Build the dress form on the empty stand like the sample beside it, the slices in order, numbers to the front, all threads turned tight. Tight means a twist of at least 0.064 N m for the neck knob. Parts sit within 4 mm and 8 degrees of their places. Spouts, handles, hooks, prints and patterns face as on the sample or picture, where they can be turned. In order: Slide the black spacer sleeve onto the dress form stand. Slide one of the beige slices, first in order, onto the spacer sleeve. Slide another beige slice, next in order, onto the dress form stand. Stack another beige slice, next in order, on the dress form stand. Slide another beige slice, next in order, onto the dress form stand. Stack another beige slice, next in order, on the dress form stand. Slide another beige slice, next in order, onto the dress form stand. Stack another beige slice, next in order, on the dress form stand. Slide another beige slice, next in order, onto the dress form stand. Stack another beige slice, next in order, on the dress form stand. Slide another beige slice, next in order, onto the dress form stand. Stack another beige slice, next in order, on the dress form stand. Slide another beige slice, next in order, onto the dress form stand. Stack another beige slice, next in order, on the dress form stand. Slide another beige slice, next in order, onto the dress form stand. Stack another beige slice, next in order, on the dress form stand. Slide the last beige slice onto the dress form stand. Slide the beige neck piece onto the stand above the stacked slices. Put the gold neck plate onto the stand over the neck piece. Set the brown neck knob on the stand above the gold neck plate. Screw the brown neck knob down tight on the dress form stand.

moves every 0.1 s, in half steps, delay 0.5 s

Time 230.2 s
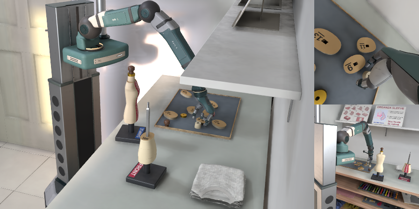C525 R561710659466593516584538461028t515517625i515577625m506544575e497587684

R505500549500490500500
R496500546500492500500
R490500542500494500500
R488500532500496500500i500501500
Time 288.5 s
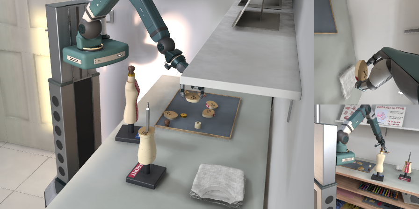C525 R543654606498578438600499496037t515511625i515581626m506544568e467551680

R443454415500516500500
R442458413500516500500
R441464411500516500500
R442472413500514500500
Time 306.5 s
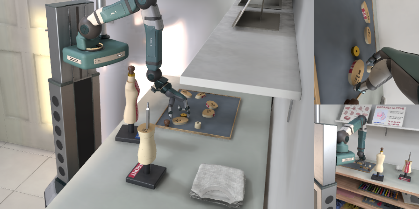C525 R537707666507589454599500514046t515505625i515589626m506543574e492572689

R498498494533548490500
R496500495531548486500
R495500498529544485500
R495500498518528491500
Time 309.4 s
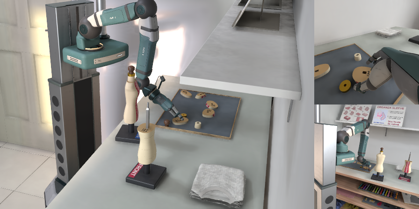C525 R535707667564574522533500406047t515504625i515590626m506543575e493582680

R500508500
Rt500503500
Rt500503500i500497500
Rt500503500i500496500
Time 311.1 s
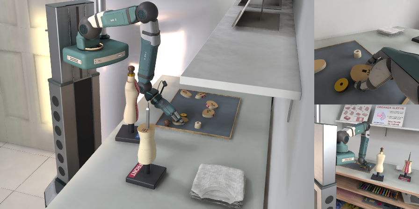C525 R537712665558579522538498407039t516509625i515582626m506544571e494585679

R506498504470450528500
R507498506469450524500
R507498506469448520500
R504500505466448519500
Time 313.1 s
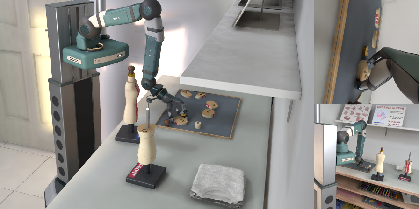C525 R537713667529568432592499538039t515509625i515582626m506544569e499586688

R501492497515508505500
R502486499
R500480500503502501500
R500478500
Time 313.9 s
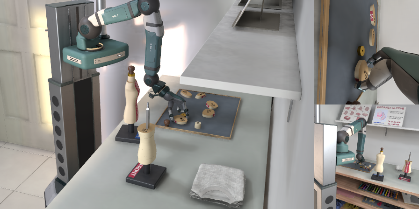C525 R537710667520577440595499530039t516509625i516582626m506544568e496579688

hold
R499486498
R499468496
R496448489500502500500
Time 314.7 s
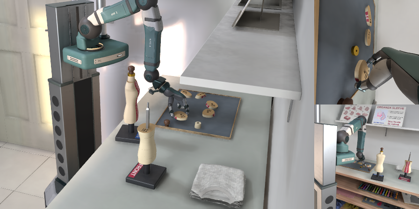C525 R537703666520578440595499530039t516509625i516582626m506544568e492572689

R476434419500518500500
R476440413500520500500
R475444409500520500500
R473444410500520500500
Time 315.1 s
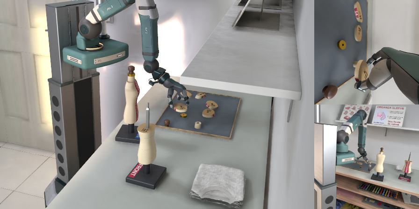C525 R536690660517578439597499525039t516509625i516582626m506544568e485563690

R473444410500520500500
R473444410500518500500
R473444410500518500500
R472444408500518500500
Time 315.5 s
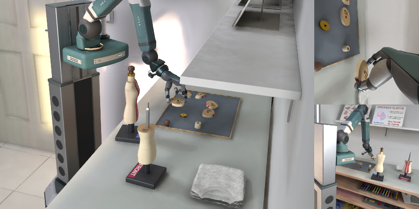C525 R531676644508578438599498511039t516509625i516582626m506544568e473552687

R472444408500516500500
R473444410498516501500
R473444410500516500500
R473444410500516500500t501504500i499497500
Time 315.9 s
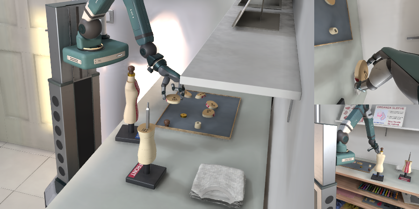C525 R525664625500578438600498497039t516509625i516582626m506544568e463546685

R473444410500514500500
R472444412498514501500
R472444412497514499500
R473446410499514498500
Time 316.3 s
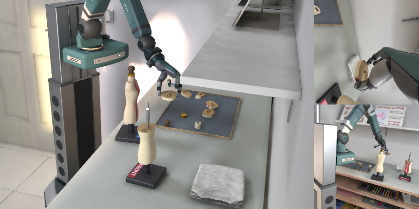C525 R519651604491578439599498483039t516509625i516582626m506544568e455543683

R472450408500514500500
R470460407500512500500
R470468407498512501500
R473482416498510501500
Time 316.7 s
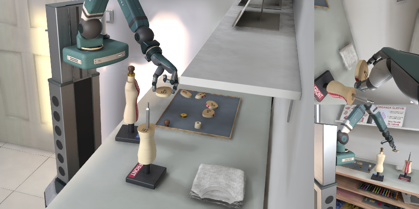C525 R513639585485578440596498473038t516509625i515582626m506544568e451543679

R476492430500508500500
R481498449500506500500
R488500468497504499500
R494500483497502499500
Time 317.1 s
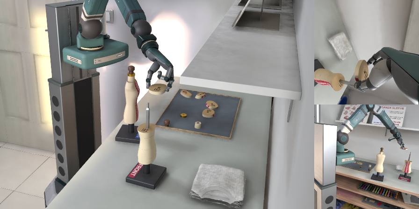C525 R508631568480579442594498465038t516509625i515582626m506544568e450546674

hold
Rt499503500
hold
R498500501
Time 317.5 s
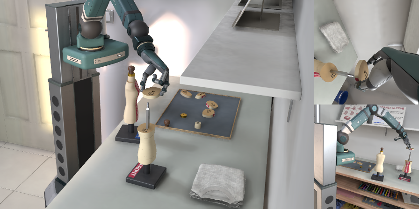C525 R503629554476578443591498459038t516509625i514582626m506544568e450552666

R490500502
R482500504501502502500
R484504504
R490510502
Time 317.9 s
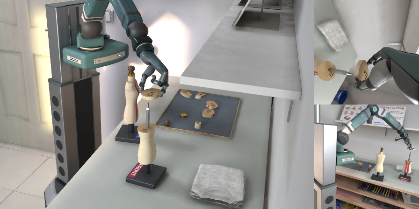C525 R503629553476578442591498459038t516509625i514582626m506544568e450553665

R494522500
R496528500
R498524501
R500518500
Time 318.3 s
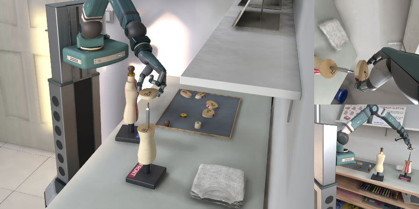C525 R500629554475578443591498459038t516509625i514582626m506544568e450552666

R502514499
R500510500
R500506500
hold
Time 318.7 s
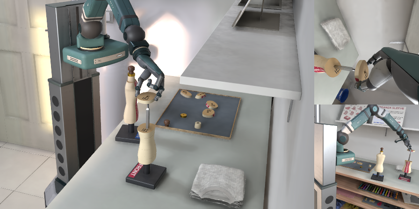C525 R499634554475578443591499458038t516509625i514582626m506544568e450553664

hold
hold
R500508500
R500514500
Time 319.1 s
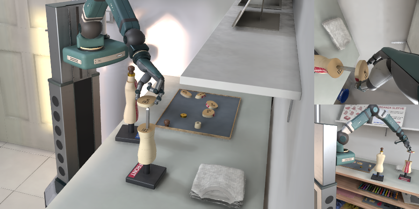C525 R499636554475578443591499458038t516509625i514582626m506544568e450554664

R500520500
R500520500
R500518500
R500520500
R500524500
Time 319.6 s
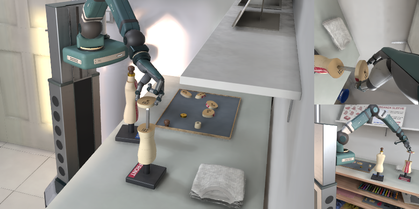C525 R499638554475578443591499458038t516509625i514582626m506544568e450554663

R500530500
R501540502
R501550502
R500552500t498503500i501496500
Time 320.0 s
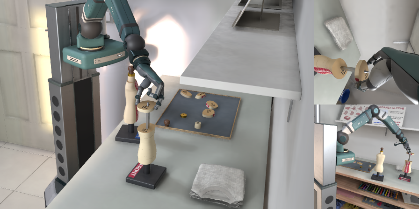C525 R499642553475578443591499458038t516509625i514582626m506544568e451556662

R500548500
R500538500
R500526500
R500518500t501503500
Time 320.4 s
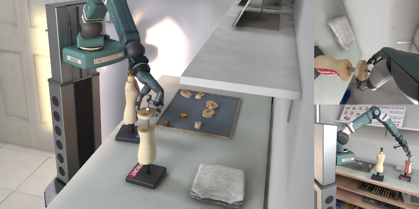C525 R499651554475578443591499458038t515509625i514582626m506544568e452559659

R500512500i500497500
Rt500501500i500499500
Rt499499500i500501500
Rt499497500i500503500
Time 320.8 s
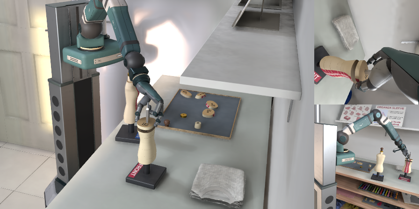C525 R499659554475578443591499458038t514509625i515582626m506544568e454563656

Rt500495500i500505500
Rt500493500i500508500m500500503
Rt501496500m500500504
Rt501498500m500500504
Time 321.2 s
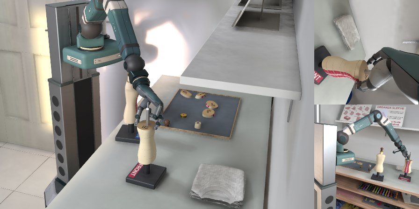C525 R499661553475578443591499458039t514509625i515583626m506544568e454564656

Rm500500503
hold
hold
R503490509t500510500i500491500m500500501
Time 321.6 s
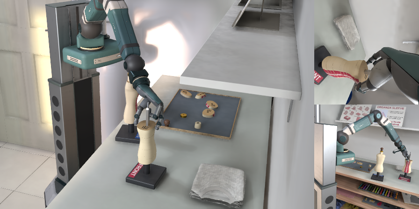C525 R499661553475578443591499458049t514503625i515590626m506543571e454564656

R508480521502498499500
R516474537500496500500t500510499i500491499
R522478554500492500500t500498500i500502500
R530492570501490502500t500503500i500497500m500500498
R536506580503488501500i500495500m499500500
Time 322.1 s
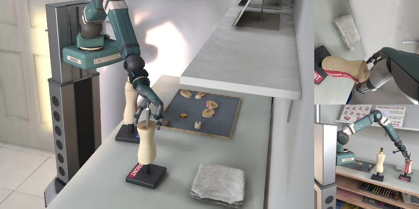C525 R500660554475578443591499458047t515504625i515589626m506543574e454564656

R540518590504488500500t500503500i500497500
R543524593509488501500t500503500i500497500m500500501
R546526594512488504500t500503499i500496499m501500499
R546528594514488503500t500502500i500498500m501500500
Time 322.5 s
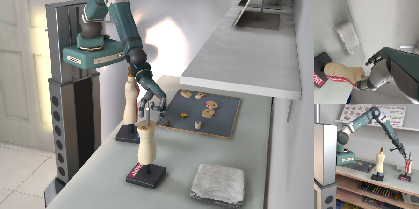C525 R503656563477578442593499462038t515511625i515583626m506543574e454559661

R545528592517490504500t500503500i500496500m500500499
R545528592517490504500t501500500i500501500m500500501
R546528594519490506500
R546528594519492506500t500499500
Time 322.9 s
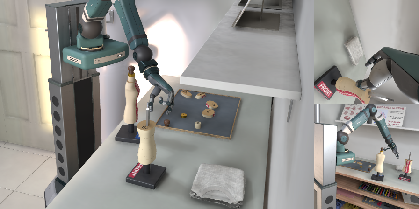C525 R512660582482581444596501471031t515515625i515579626m506543574e457554668

R547528593519492506500
R547530593520492508500
R547530593520494508500
R548528595520496508500
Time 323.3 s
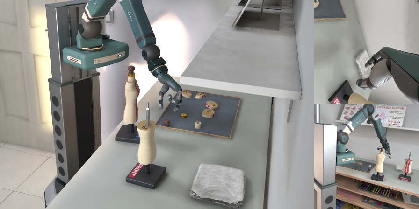C525 R521666602483586451598507479028t515517624i515576625m506543574e461552674

R548528595521496509500
R547528593519498510500
R547530593518500508500
R548528595518504508500
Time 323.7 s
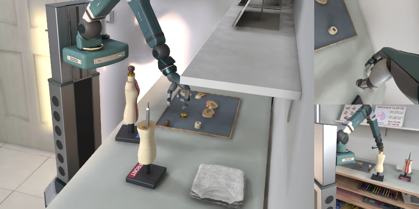C525 R532674624481591465598516487029t515516624i515577625m507543574e469553680

R546530596518506508500
R548528595517508506500
R547530593515510507500
R547530593515512507500
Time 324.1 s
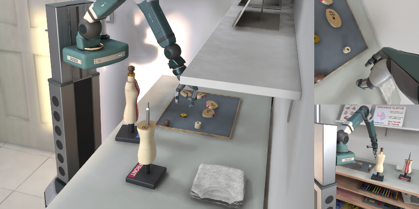C525 R541680644475594477597524491029t515516624i515577625m507543574e477556685

R546530594515512505500
R546532594513514506500
R542538591512514504500
R540544583510512503500
